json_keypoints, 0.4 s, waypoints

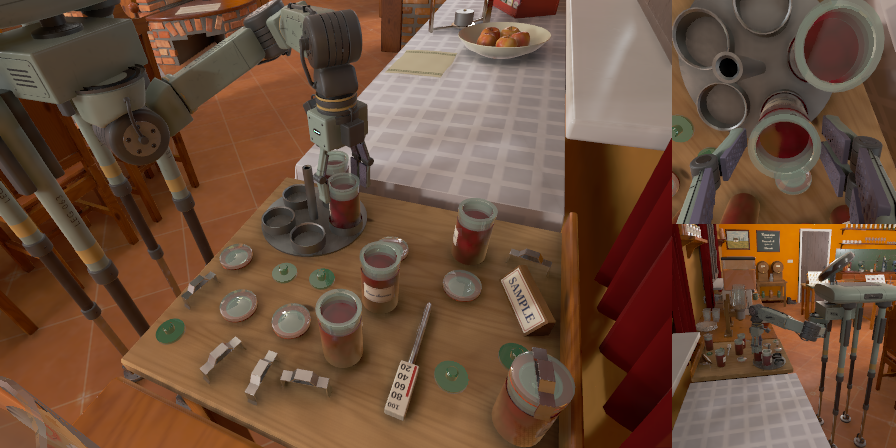R 647 57 103, 0 0 -100, 49 87 0, 69. Base. Camera 888 -457 504, -34 67 -66, 91 40 -7
{"arm": {"points": [646.5, 57.0, 223.1, 625.1, 18.1, 103.0, 668.7, 96.3, 103.2]}, "base": [0.0, 0.0, 0.000]}

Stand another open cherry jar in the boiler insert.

{"arm": {"points": [661.9, 57.4, 266.5, 638.2, 14.5, 146.5, 686.1, 100.5, 146.6]}, "base": [-0.2, 0.1, 0.000]}
